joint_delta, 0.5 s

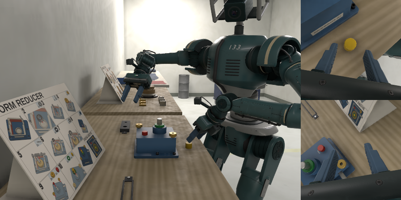R joints 82 65 -84 130 -122 55 43, 472 -167 187, 61 35 -71, 50 -87 0, 51. L joints 47 53 -78 135 -124 52 -1, 295 42 51, 11 -62 -77, -98 -17 0, 50. Torso joints 437. Base. Camera 958 761 392, -52 -83 -20, -85 53 1

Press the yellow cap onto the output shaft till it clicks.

R500500500501499500500500 L477439485444460496506487 B500500500
